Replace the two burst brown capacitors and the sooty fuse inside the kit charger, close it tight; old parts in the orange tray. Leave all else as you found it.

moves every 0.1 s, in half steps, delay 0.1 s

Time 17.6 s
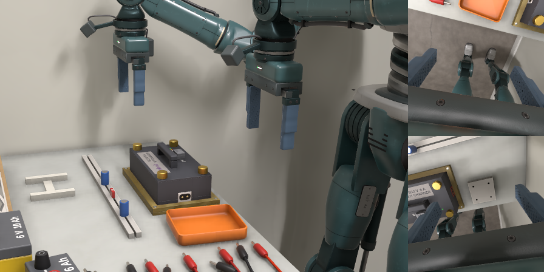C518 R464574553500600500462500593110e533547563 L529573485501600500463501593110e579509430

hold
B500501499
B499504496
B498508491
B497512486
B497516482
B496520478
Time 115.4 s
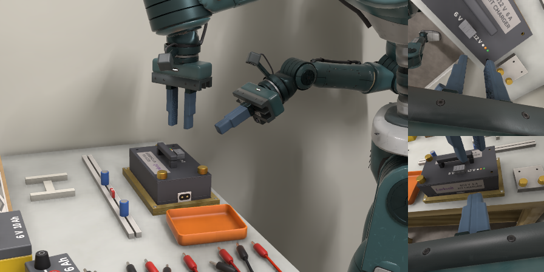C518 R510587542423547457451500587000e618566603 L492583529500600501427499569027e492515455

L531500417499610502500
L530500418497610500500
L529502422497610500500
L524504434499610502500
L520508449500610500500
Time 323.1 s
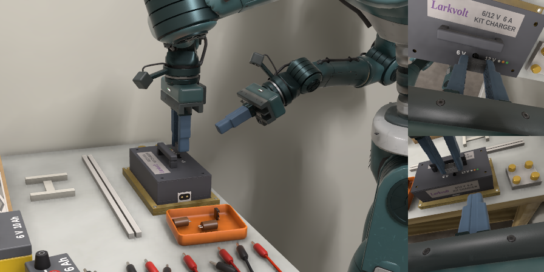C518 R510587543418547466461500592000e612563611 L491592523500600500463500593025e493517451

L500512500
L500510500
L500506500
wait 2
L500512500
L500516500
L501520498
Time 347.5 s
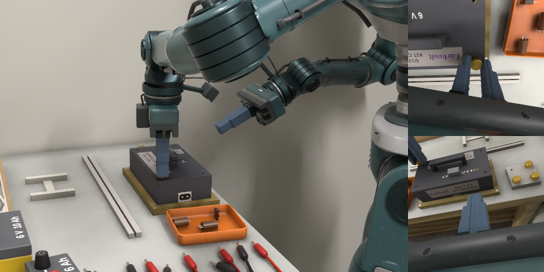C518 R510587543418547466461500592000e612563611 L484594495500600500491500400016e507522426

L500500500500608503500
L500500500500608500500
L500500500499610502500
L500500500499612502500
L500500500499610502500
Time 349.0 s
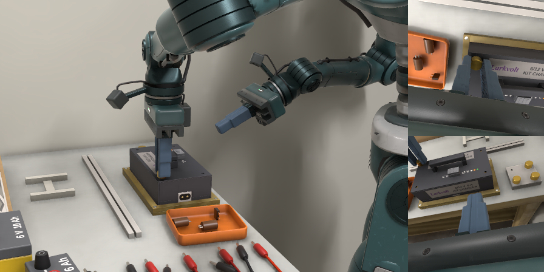C518 R510587543418547466461500592000e612563611 L484594495500600500493500600016e503514427

L500500500500608500500e493484502
L500500500500610500500
L500500500500610500500
L500500500502602501510
L500500500502566501500
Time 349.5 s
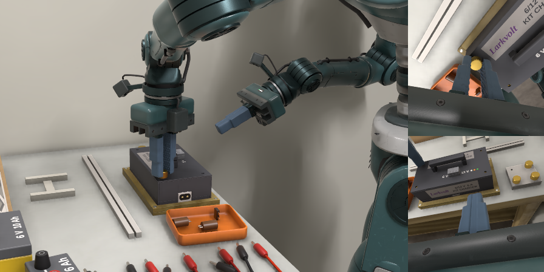C518 R510587543419547466461500592000e611563611 L484594495500600500579500561016e501511428

hold
L500500500499504502500
L500500500500492500500
L500500500500456500500
L500500500500416500500
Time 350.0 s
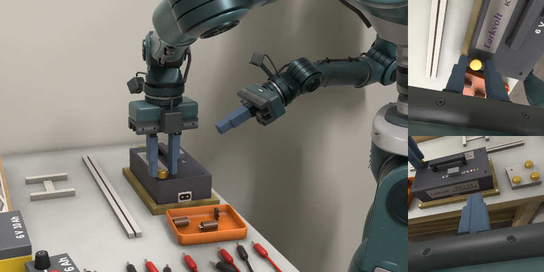C518 R510587543418547466461500592000e611563611 L484594495500600500587500549026e501512427

L500500500500394497500
L500500500501390498500
L500500500500390500500e503506500
L500500500500392500500
L499500502501390498500
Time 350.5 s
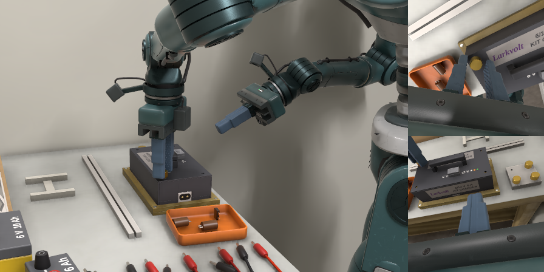C518 R510587543418547466461500592000e612563611 L484594495500600500512500599026e503514427

L500500500501388498500
L500500500501390498500
L500500500500390500500
L498500499500390500500e501502498
L500500500501392498500
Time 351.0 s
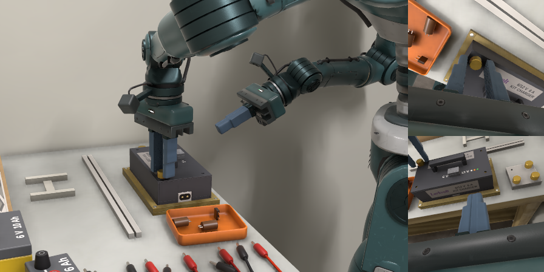C518 R510588543418547466461500592000e612563611 L484594495500600500422500563026e504517426

L500500500501392498500
L501500498500390497500
L500500500501390498500
L500500500500390500500
L500500500500390500500
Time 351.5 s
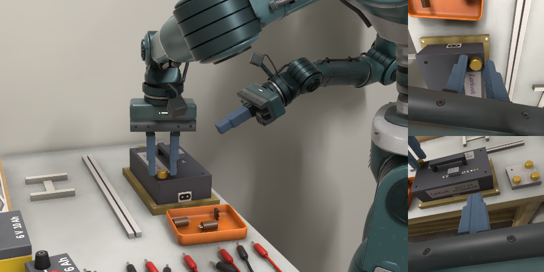C518 R510587543418547466461500592000e612563611 L484594495500600500405500469026e505519426

L499500502500390500500
L500500500501392498500
L500500500501390498500e503506500
L500500500501390498500
L500500500500392500500
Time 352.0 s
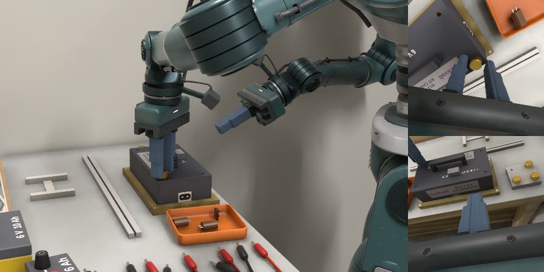C518 R510588543418547466461500592000e612563611 L484594495500600500475500403026e507522425

L500500500498392499500
L502500501500390497500
L500500500501390498500
L500500500500392500500
L500500500500390500500e504510501
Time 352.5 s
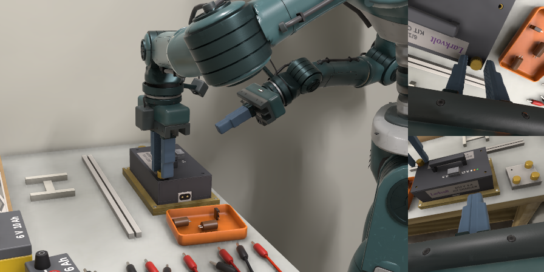C518 R510587543418547466461500592000e612563611 L484594495500600500567500425026e509526425

L500500500501390498500
L500500500501390498500
L500500500501396498500
L500500500500434500500
hold
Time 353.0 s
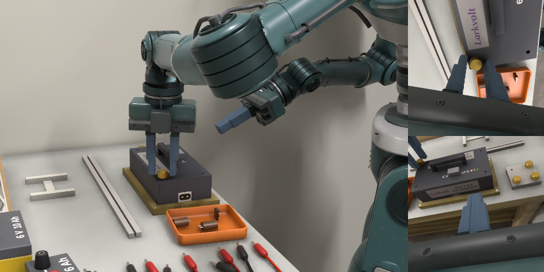C518 R510587543418547466461500592000e611563611 L484594495500600500599500511026e511529425

hold
L500500500500500500484
hold
hold
hold
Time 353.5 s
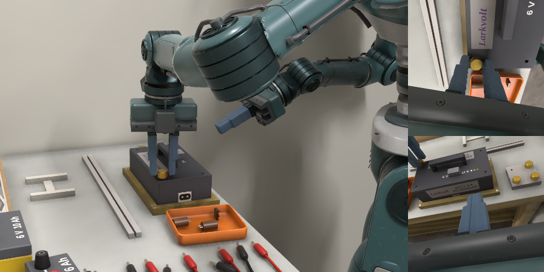C518 R510587543418547466461500592000e611563611 L484594495500600500599500515017e511529425

hold
hold
L500500500500544500500
L500500500500590500500
L500500500499608502500
L500500500499610502500e489480501
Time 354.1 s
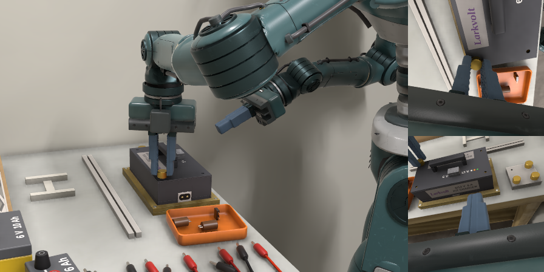C518 R510587543418547466461500592000e611563611 L484594495500600500597500474016e509528425

L500500500499610502500
L500500500499608502500
L500500500500608503500
L500500500502610501500
L500500500500610500500
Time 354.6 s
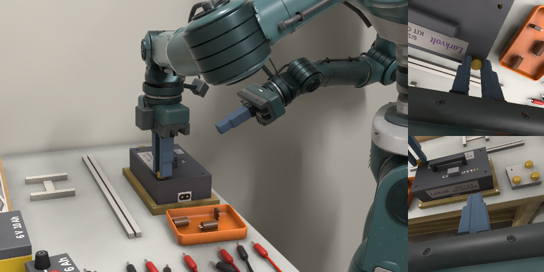C518 R510588543418547466461500592000e612563611 L484594495500600500531500405016e507524426

L500500500502608501500
L500500500502610501500
L500500500500610503500
L500500500499610502500e492484501
L500500500499610502500
